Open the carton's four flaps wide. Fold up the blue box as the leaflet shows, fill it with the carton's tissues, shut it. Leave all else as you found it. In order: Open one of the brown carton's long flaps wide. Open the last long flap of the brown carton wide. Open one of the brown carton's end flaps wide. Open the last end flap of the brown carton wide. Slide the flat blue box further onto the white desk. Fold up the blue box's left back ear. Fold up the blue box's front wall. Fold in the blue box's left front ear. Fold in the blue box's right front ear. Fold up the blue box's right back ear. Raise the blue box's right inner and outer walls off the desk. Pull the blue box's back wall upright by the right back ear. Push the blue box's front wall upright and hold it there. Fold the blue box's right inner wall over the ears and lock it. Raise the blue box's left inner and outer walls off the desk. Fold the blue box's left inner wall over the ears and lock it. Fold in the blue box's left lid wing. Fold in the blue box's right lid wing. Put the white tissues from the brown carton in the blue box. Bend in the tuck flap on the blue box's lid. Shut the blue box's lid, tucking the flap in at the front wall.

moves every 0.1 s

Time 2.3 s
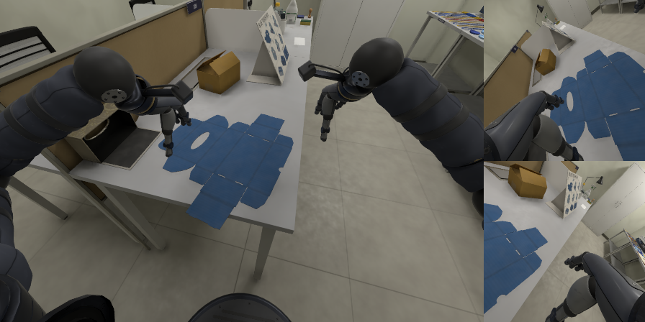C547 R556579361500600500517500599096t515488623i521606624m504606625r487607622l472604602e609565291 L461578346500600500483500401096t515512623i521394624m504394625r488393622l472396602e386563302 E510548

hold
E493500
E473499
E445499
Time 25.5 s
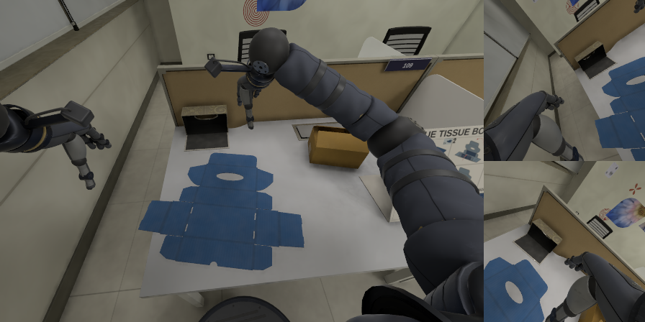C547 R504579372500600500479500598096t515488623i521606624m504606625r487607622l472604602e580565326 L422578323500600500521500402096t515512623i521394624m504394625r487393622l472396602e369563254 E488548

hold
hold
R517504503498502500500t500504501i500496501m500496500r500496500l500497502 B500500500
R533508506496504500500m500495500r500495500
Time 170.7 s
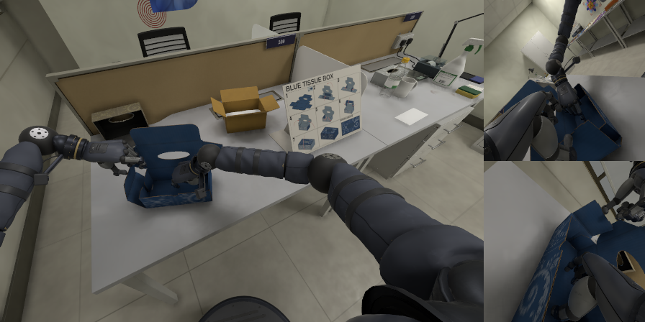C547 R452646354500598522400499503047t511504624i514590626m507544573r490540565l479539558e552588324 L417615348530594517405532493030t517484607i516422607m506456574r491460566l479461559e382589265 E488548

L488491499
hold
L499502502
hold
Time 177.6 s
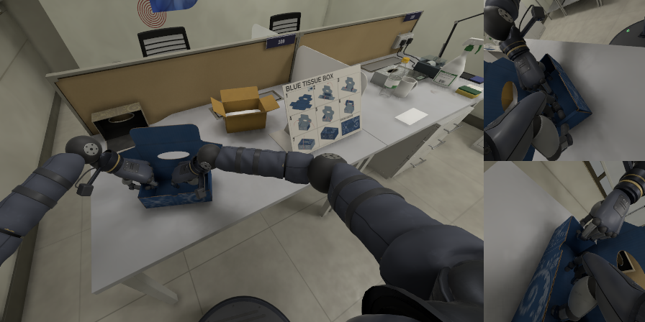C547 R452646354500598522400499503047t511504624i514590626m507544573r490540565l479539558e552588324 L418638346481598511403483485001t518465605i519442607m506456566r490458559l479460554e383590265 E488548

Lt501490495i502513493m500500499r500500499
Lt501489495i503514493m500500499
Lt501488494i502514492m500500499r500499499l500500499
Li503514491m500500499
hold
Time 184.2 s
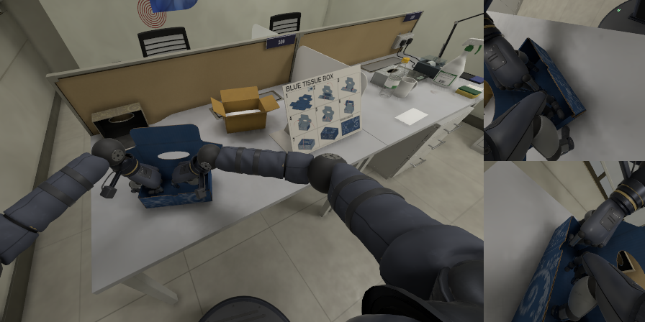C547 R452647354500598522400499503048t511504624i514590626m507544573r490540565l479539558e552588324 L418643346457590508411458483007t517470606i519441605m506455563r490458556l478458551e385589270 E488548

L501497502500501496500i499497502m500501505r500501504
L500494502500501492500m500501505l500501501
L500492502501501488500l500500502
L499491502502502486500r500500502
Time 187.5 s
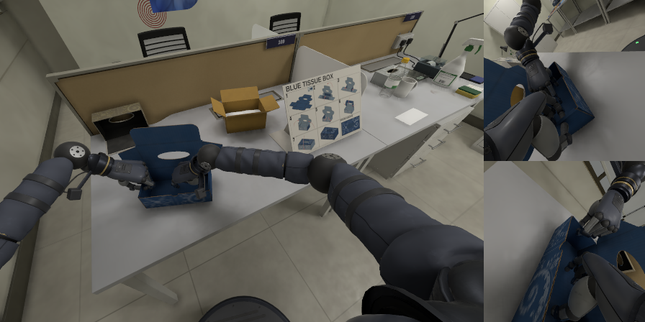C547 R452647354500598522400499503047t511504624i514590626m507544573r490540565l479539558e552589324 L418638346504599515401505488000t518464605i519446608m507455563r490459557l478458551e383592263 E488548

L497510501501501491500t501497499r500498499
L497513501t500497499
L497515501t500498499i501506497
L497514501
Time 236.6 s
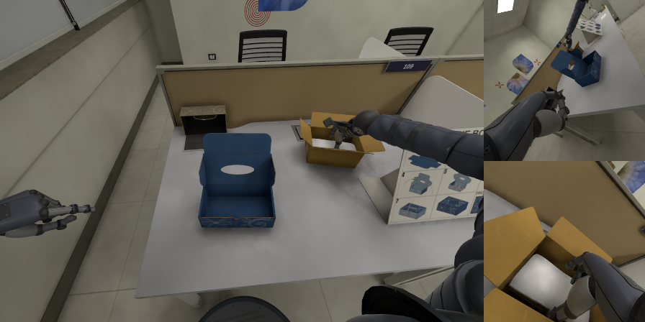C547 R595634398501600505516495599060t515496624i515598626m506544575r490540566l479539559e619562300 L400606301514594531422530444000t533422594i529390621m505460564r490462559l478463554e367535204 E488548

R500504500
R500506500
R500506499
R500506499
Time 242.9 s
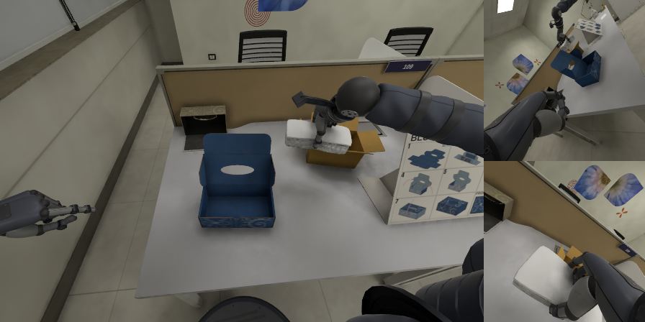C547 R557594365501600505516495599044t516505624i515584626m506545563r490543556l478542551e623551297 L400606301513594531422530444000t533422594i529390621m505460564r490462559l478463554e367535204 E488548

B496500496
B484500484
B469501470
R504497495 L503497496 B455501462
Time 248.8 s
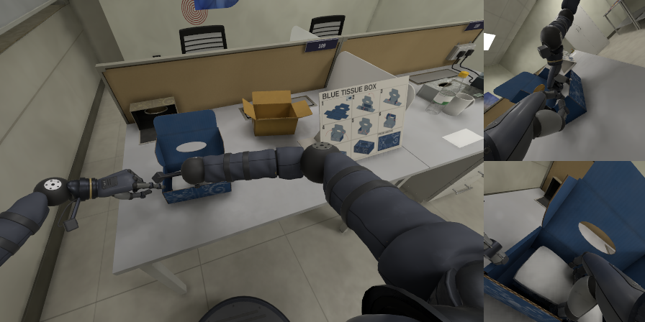C547 R461643360499600507477493597044t516505624i516584626m506545563r490543556l478542551e547582326 L421637340532590529415541466000t533422594i529388621m505460564r490462559l478463554e376592244 E488548

Rt500507501i500497501m500498507r500497504l501499503 L500503500
Rt499494500i499510500m500500508r500498508l501497506
Rt499493500i499510499m500500507r500499507l501498507 Li501506502
Ri500508499m500500506
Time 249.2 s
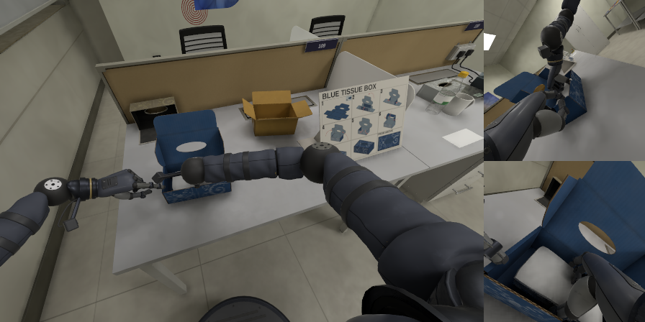C547 R460643360499600507477493597055t515499625i515594626m506544571r490540564l479539557e547582326 L421637340532590529415541466000t533422594i529389621m505460564r490462559l478463554e376592244 E488548

Ri500504499m500499503r500500502l500500502 Li500507502
Rr500500501l500500501
Rt501500500
Ri500503500 Li500507503
hold
Rt501500499
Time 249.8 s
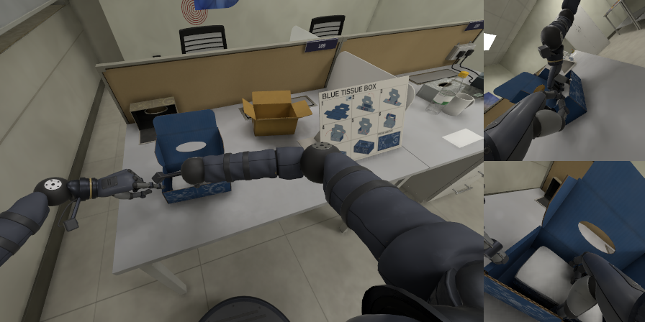C547 R460643360499600507477493597057t515498625i515596626m506543574r490540566l479539560e547582326 L421637340532590529416541466000t533422594i529390621m505460564r490462559l478463554e376592244 E488548

R500499500t501499500i500501500
R500490499502500501500t500504501i500494501m500500499r500500499l500500499e502493503
R500480498503500501500t500510501i500489501m500500497r500500497l501500497
R501475498503500501500t500512501i500488501
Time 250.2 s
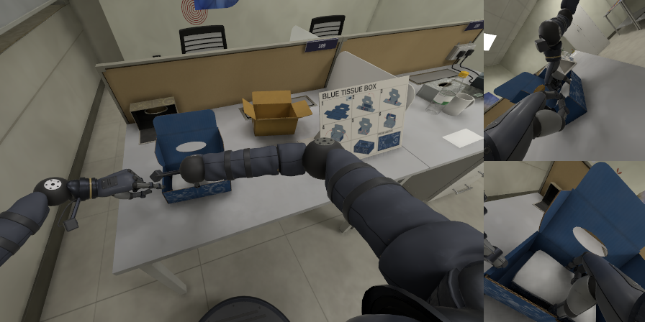C547 R460638359498599510477490597048t515503625i515590627m506543572r490540564l479539558e548579327 L421637340532590529416541466000t533422594i529390621m505460564r490462559l478463554e376592244 E488548

R501474497504500501500t500507500i500493500m500500497r500500497l501501497
R501472494506499501500t500503500i500496500m500500497r500500497l501501497
R502468489507498502500t500501500i500499500m500500497e507487505 Li500508502
R505465482510496503500t500501500i500500499m500500497r500501497l500501498e512486505
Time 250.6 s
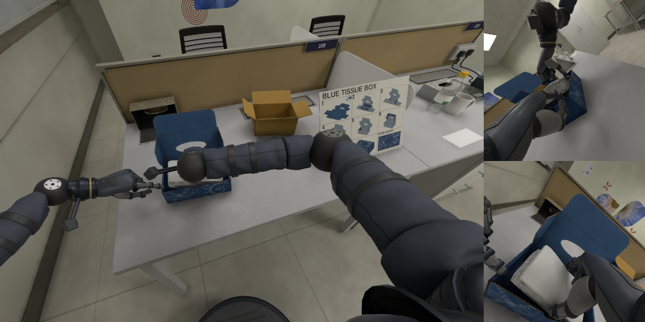C547 R461624356495598519475480595049t515503625i515590626m506543568r490540561l479540554e550575328 L421637340533590529416542466000t533422594i529390621m505460564r490462559l478463554e376592244 E488548

R508463478511493504500t500499500i500501500m500501498r500501499e518484505
R510463488505488504500i500501500m500501500r500501500l500500501
R510464503499485504500m500500502r500500502
R509468513495484504500t500495499i500505499m500500506r500500504l500500504
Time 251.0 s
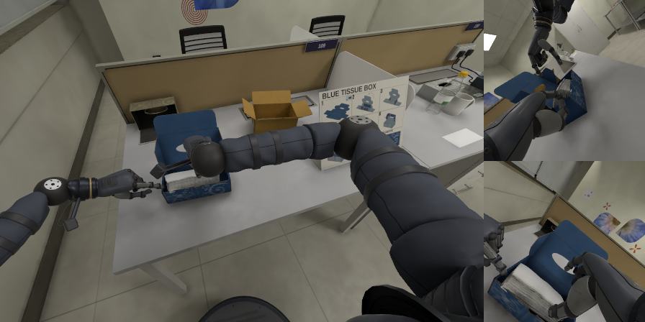C547 R465609353484596523460473588051t515502625i515591626m506544569r490541561l479540555e561567330 L421637340532590529416541466000t533422594i529391621m505460564r490462559l478463554e376592244 E488548

R509470517493483503500m500500506l500500503 Li501508503
R509469518492483503500r500500503l500500503e531476498
R508469518492484504500m500500502e527477497 Li500507503
R508470518493484504500r500500502e520479497
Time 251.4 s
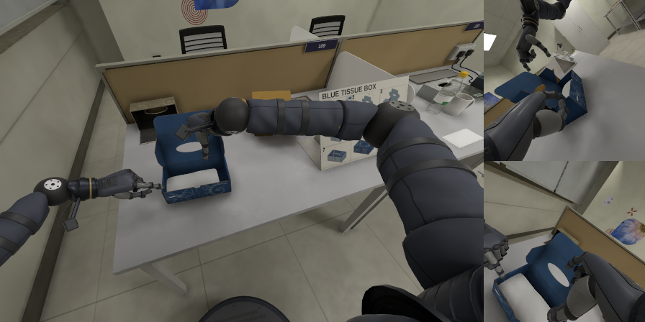C547 R468596360476597508441479578057t515497624i515596625m506544574r490541565l479540558e574558330 L421637340532590529416541466000t533422594i529390622m505460564r490462559l478463554e376592244 E488548

R507472517494485504500r500499501l500499501
R506477514495488503500r500499501
R504483511496491502500
R502491506497495501500
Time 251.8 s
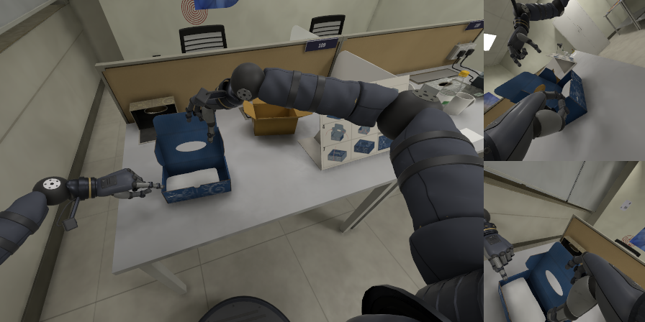C547 R470586365472596497430482569058t515497624i515596625m506544574r490540566l478539559e579552329 L421636340532590529416541466000t533422594i529390622m505460564r490462559l478463554e375592244 E488548

R501497502 Li500507502
hold
hold
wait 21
Li499507502
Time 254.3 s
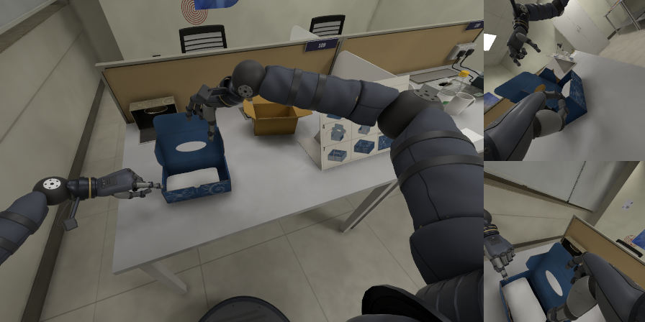C547 R471586364472596496429482569058t515497624i515596625m506544574r490540566l478539559e579552329 L421636340532590529416541466000t533422594i529390621m505460564r490462559l478463554e375592244 E488548

R499503499501501500500t500507500i500493500
R495511495502505498500t500513500i500487500
R492520490503510497500t500512500i500487500 Li500507502
R489526486505513496500t500512500i500488500
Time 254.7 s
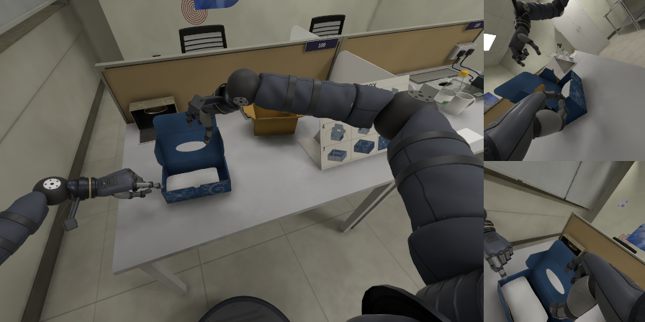C547 R469590362474597501434482573040t515508624i515584625m506544574r490540566l478539559e577553329 L421636340532590529416541466000t533422594i528390621m505460564r490462559l478463554e375592244 E488548

R487529484506515495500t500511500i500488500
R487529484506516495500t500510500i500489500
R487530484505516495500t500509500i500495500e468513504
R487531485505515495500t500498500e464512503 Li500507503
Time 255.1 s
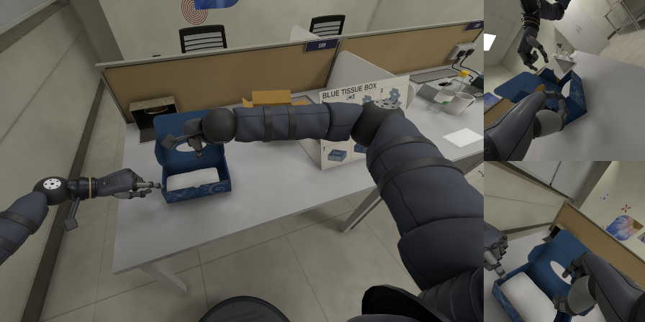C547 R464603356483598514451479585022t515521624i515571625m506544574r490540566l478539559e566559331 L421636340532590529415541466000t533422594i529390621m505460564r490462559l478463554e376592244 E488548

R487532488504515495500t500507499i501489498m500500499r500500499l501500499
R488535495501513495500t500503500i500498500m500499500r499500500l501500500
R490537502497511495500t500510498i501492498m500500499r500500499
R492537507493509495500t500500501i500504501r500501500
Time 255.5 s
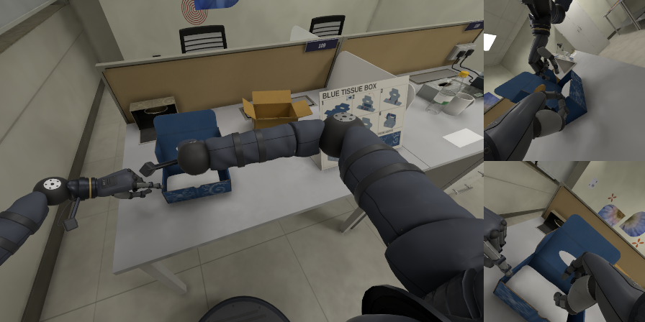C547 R460618354493598517467481592014t515526624i516566625m506543574r490540566l479539559e552567331 L421636340532590529416541466000t533422594i529390621m505460564r490462559l478463554e376592244 E488548

R494534510492507497500t500499501m500500501r500500501e482513496
R495529509493505498500t500497501i499504501m500500501r500500501e487510496
R497524506495503498500e491510496
R499519504496502499500e494508497
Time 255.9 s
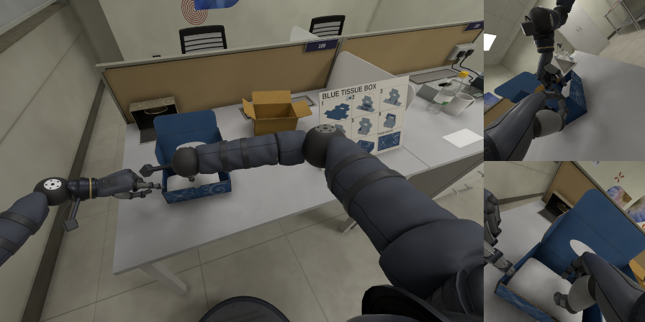C547 R458631357498600508474492596016t515525625i515569625m506543574r490540566l479539559e546573329 L421637340532590529416541466000t533422594i529390622m505460564r490462559l478463554e376592244 E488548

R500515502
R500510501499500500500 Li500508502
R500507500
hold
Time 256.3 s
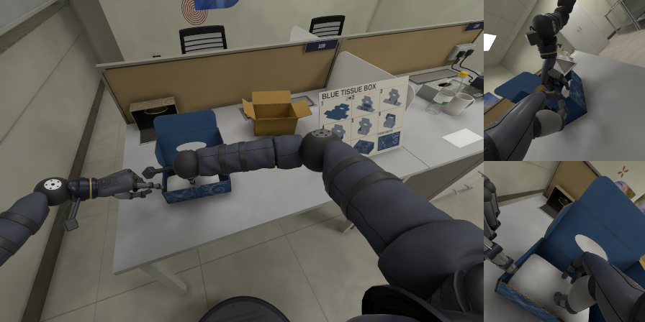C547 R457635357498600505475495597016t515525624i515569625m506543574r490540566l479539559e545575328 L421637340532590529416541466000t533422594i529391621m505460564r490462559l478463554e376592244 E488548

Rt500499500
hold
Li501507502
hold
R501503502
R502502503500501500500
R504502505
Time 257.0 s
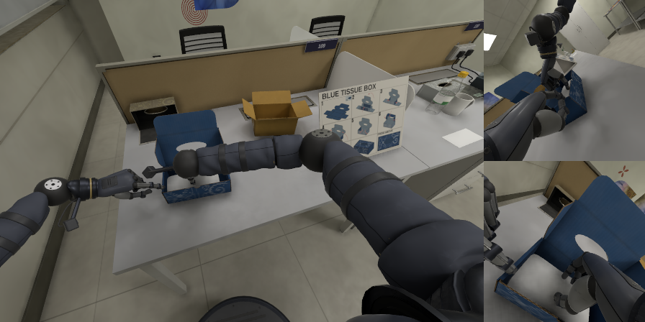C547 R457635357498600505475495597017t515524624i515569625m506543574r490540566l479539559e545575328 L421637340532590529416541466000t533422594i529390621m505460564r490462559l478463554e376592244 E488548

R505503507500502499500t500499500
R506503508500502499500
R506503508501502500500t498501500 Li500507503
R506503508501502500500t497503500
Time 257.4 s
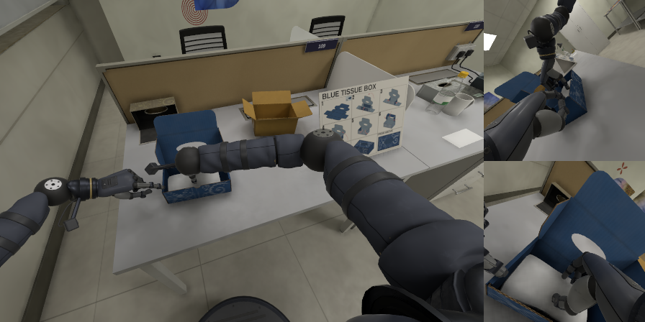C547 R459635360499600505477495597020t518521625i515569625m506543574r490540566l479539559e546574329 L421637340532590529416541466000t533422594i529390621m505460564r490462559l478463554e376592244 E488548

R505503507t496504500
Rt496505499 L500504500
R502502503t495506499
R502498502t495506499
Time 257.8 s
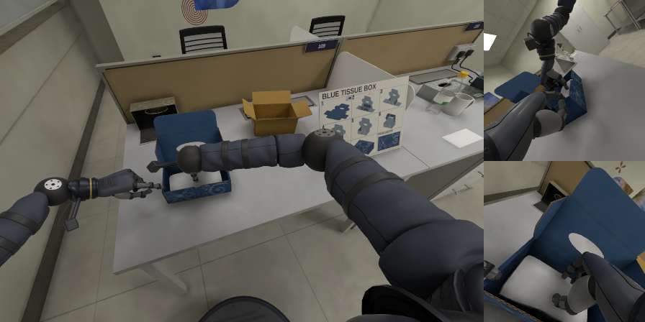C547 R460635361499600505478495597019t516522625i515569625m506543574r490540566l479539559e546574329 L421637340532590529416541466000t533422594i529390622m505460564r490462559l478463554e376592244 E488548

R502493501502501500500t496506499
R501486498505500501500
R501479492508498502500t501500500e507489504 Li500507502
R503474484511497503500t502498500
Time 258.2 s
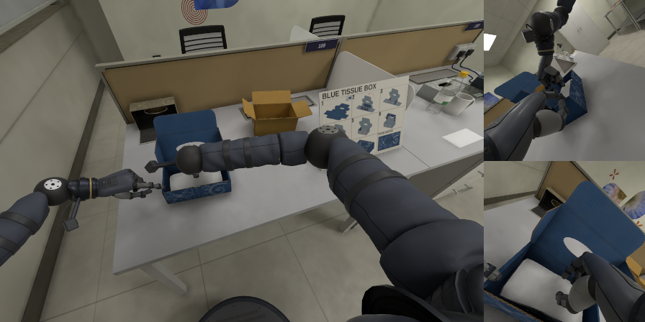C547 R460629359497599511478488597014t513527624i515569625m506543574r490540566l479539559e548572329 L421637340533590529416542466000t533422594i529390621m505460564r490462559l478463554e376592244 E488548

R505471479512495503500t502497501
R508467478511492504500
R510466483508490504500
R510467497502487504500e531479503
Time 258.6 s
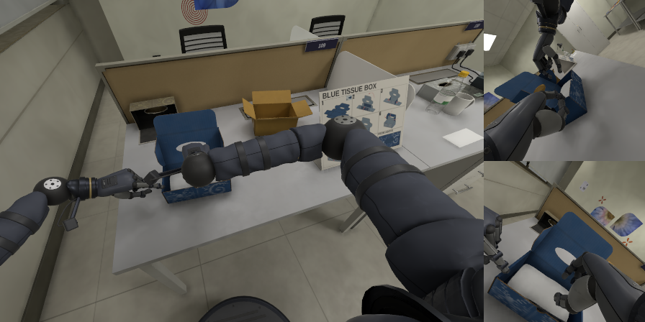C547 R463615351489596526469472591017t514524625i515569625m506543574r490540566l479539559e556567331 L421636340533590529416542466000t533422594i529390621m505460564r490462559l478463554e376592244 E488548

R508470509496485503500
R508471516493484503500
R508471517493484503500
R508470517493485504500
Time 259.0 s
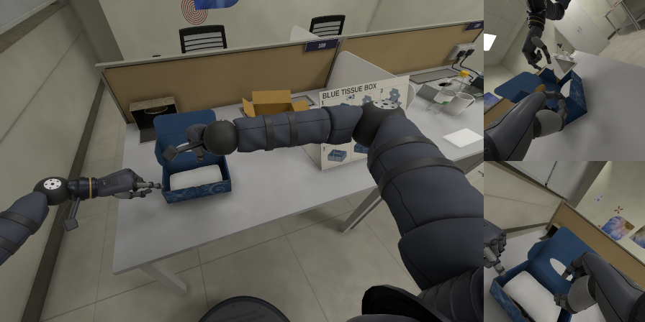C547 R467602356480597516450476583017t514524625i515569625m506543574r490540566l479539559e570557330 L421636340533590529416542466000t533422594i529390621m505460564r490462559l478463554e376592244 E488548

R508471517493485504500e523478496
R508472517493485503500e520480496
R507474515494486503500e514484496 Le500498500
R505480512495489503500
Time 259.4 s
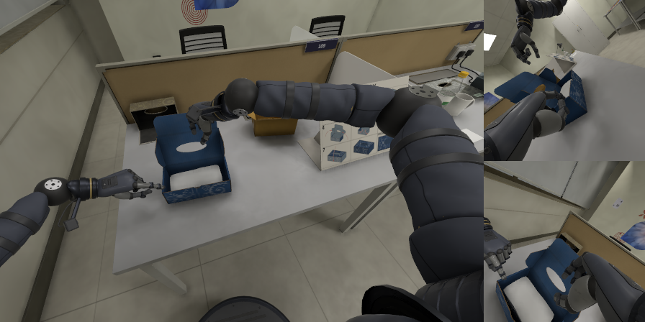C547 R470591362474596501434481573017t514524625i515569625m506543574r490540566l479539559e578550329 L421637340532590529416541466000t533422594i529390621m505460564r490462559l478463554e376592244 E488548

R504487509496492502500
R501493505
hold
hold
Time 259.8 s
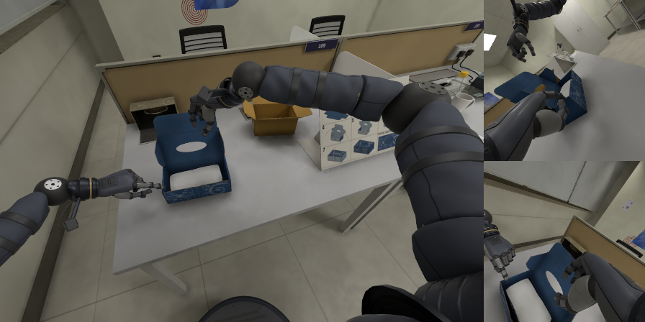C547 R471587364472596496429482569017t514524625i515569625m506543574r490540566l479539559e579548328 L421637340533590529416541466000t533422594i529390621m505460564r490462559l478463554e376592244 E488548

hold
hold
R500501500
hold
hold
R500501501
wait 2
Li500506502
hold
Rt504501500i500504500m500500501
Rt526513498i500521500m499501513r500500502l500500501
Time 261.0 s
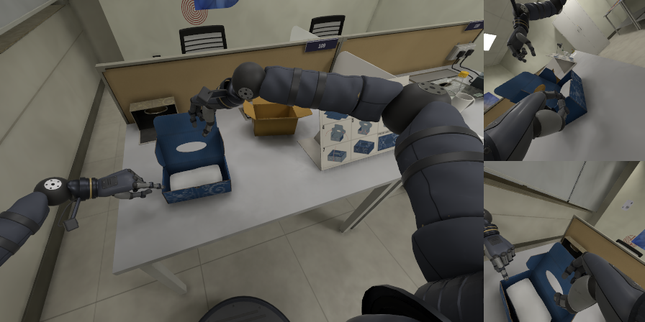C547 R471587364472596496429482569017t515524625i515570625m506544574r490540566l479539559e579549328 L421637340532590529416541466000t533422594i529390621m505460564r490462559l478463554e376592244 E488548

Rt546533486i502547492m498523542r498507531l500499511
Rt546551470i507559479m496573546r494546554l493517538
Rt522558458i510548474m499602512r490590535l484558539
Rt493549462i509524482m500578486r491591499l478579512
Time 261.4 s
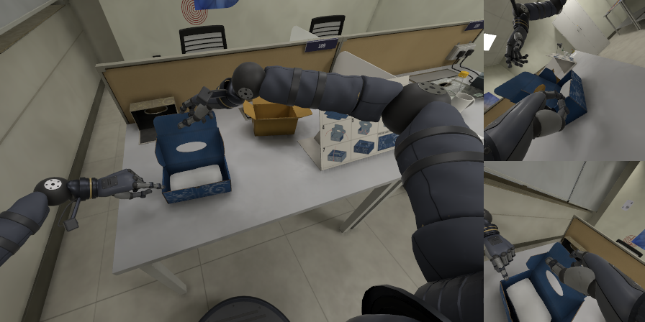C547 R471587364472596496429482569033t571575596i522633607m503615625r482587622l472559600e579549328 L421637340532590529416541466000t533422594i529390621m505460564r490462559l478463554e376592244 E488548

Rt490526479i505510490r500552482l487559490
Rt489512492i502504495m501510491r503515489l498524486
Rt494504499m501506494r502508492l502508492
R499503504l501506494
